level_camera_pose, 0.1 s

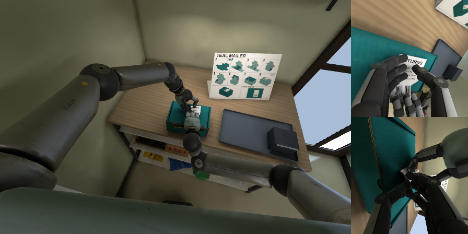R 88 651 467, 9 46 89, 5 -89 45, 0, tips 0 -7 144, 23 1 145, 0 7 147, -23 -4 143. L 93 664 543, 47 88 4, 88 -47 7, 10, tips 0 15 145, 23 -13 146, 0 -13 146, -23 -10 145. Base. Head 6 54. Camera 1621, 0 82 58, 100 0 0
R522663367509546589505411545000t500500500i500500500m500500500r500500500 L523666386547588504588453507010t500500500i500500500m500500500r500500500 B500500500 E500500

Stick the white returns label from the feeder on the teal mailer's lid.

R522663368508550586505414550000t500499500m500501500r500501500 L523668386547588505588453507011t500501500i500497501r500478506 E499500
